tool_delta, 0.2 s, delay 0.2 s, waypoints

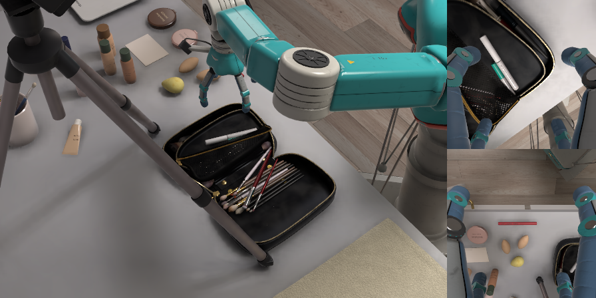R 37 928 1286, 0 100 0, -20 0 -98, 126, tips 0 -73 123, 72 0 123, 0 72 123, -72 0 123. L -40 1039 1021, 0 100 0, -53 0 85, 108, tips 0 60 123, 61 0 124, 0 -61 124, -61 0 123. Camera 1175, -4 77 64, 100 5 0

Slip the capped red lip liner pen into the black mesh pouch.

R500500500 L452586507499500464475t500492500i484500500m500518500r519500500
